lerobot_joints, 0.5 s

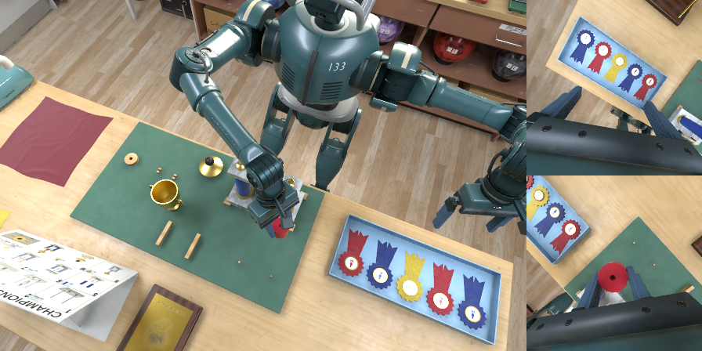R joints 112 4 -107 71 -64 65 2, 528 78 206, 15 27 -95, 87 -50 0, 43. L joints 115 84 -83 104 -87 111 -140, 382 462 295, 20 7 -98, 34 -94 1, 110. Torso joints 404. Base. Camera 771 136 984, -41 -18 -90, -41 91 1
{"right_j1.pos": 112.1, "right_j2.pos": 4.3, "right_j3.pos": -107.4, "right_j4.pos": 71.2, "right_j5.pos": -64.4, "right_j6.pos": 65.2, "right_j7.pos": 1.9, "right_grip.pos": 39, "left_j1.pos": 115.2, "left_j2.pos": 83.7, "left_j3.pos": -83.0, "left_j4.pos": 104.2, "left_j5.pos": -86.9, "left_j6.pos": 110.9, "left_j7.pos": -140.0, "left_grip.pos": 100, "t1.pos": 403.7, "forward.pos": 0.0, "left.pos": 0.0, "turn_left.pos": 0.0}

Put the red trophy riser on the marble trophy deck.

{"right_j1.pos": 122.4, "right_j2.pos": 12.9, "right_j3.pos": -102.4, "right_j4.pos": 81.2, "right_j5.pos": -59.6, "right_j6.pos": 73.0, "right_j7.pos": 5.0, "right_grip.pos": 30, "left_j1.pos": 115.2, "left_j2.pos": 83.7, "left_j3.pos": -82.9, "left_j4.pos": 104.2, "left_j5.pos": -86.9, "left_j6.pos": 111.0, "left_j7.pos": -140.0, "left_grip.pos": 100, "t1.pos": 403.5, "forward.pos": 0.1, "left.pos": 0.0, "turn_left.pos": 0.0}
